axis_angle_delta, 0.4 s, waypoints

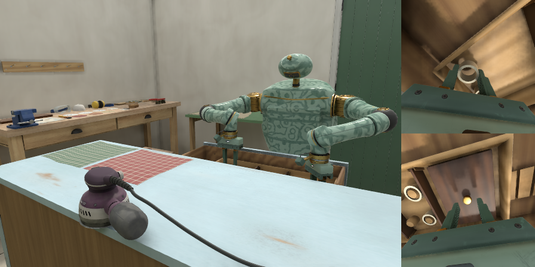R 564 -171 73, 0 0 -100, 0 -100 0, 41. L 621 221 39, 0 1 -100, -77 -64 -1, 42. Base. Camera 1622 386 486, -81 -55 -22, -56 83 -2

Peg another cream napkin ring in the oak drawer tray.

right position: 0.0 0.0 0.0
left position: -0.3 -4.2 3.9; rotation: 0.05 0.00 -1.00 8.8; gripper: 3.2
base: 0.0 0.0 0.0
